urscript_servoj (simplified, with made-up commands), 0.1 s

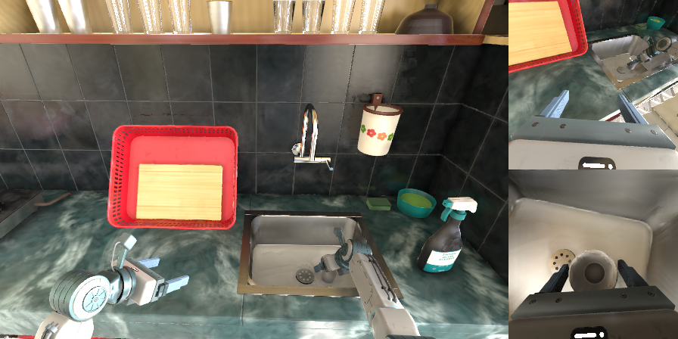R joints 45 4 33 19 -49 150, 827 -253 60, 50 18 -85, 34 -94 0, 92. L joints 7 18 125 38 -76 167, 573 226 319, 71 -40 -57, -50 -87 0, 92. Torso joints 824. Head 2 29. Camera 146 3 844, 87 3 -49, 3 -100 0
right: servoj([0.7827, 0.0691, 0.5835, 0.3237, -0.8622, 2.6152])
right: rq_move(43)
left: servoj([0.1269, 0.3225, 2.1781, 0.6554, -1.3295, 2.9153])
left: rq_move(43)
set_torso([0.824])
set_head([0.0317, 0.5054])

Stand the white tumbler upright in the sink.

right: servoj([0.7795, 0.0698, 0.5935, 0.3227, -0.8694, 2.6174])
